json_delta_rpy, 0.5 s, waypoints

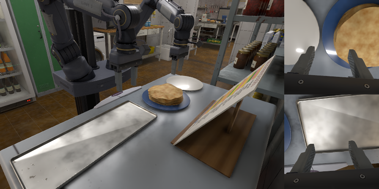R 532 -211 152, 0 0 -100, 0 -100 0, 60. L 541 130 126, 0 -1 -100, 6 -100 1, 60. Base. Camera 920 -577 402, -57 67 -48, 75 66 4

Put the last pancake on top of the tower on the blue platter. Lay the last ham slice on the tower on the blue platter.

{"right": {"position": {"x": 0.0, "y": 0.2, "z": 0.0}}, "left": {"position": {"x": -11.7, "y": 114.6, "z": 19.2}, "rotation": {"roll": 0.2, "pitch": -0.1, "yaw": -2.3}}, "base": {"forward": 0.0, "left": -0.1, "turn_left": 0.0}}
